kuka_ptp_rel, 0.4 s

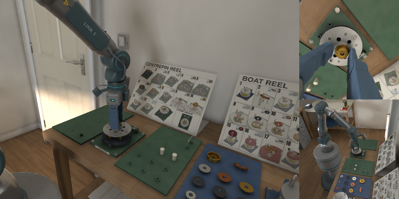R joints 62 7 125 7 41 48, 246 -368 90, 12 -7 -99, 90 -42 14, 36. Torso joints 75. Base. Camera -368 -244 431, 86 -35 -37, -35 -93 7

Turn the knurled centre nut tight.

PTP_REL {A1 0.87, A2 1.77, A3 -2.28, A4 2.62, A5 7.07, A6 -52.86}
